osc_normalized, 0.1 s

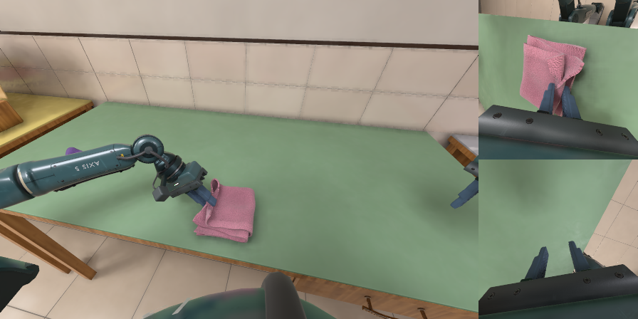R 398 -396 964, 0 -1 -100, -86 -51 1, 41. L 404 154 855, 0 -60 -80, -1 80 -60, 16. Base. Camera 113 15 1273, 75 14 -65, 18 -98 0

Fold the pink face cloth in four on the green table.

[0.000, 0.000, 0.000, 0.000, 0.000, 0.000, 0.26, -0.001, 0.006, 0.005, -0.003, -0.002, 0.001, 0.65, 0.000, 0.000, 0.000]
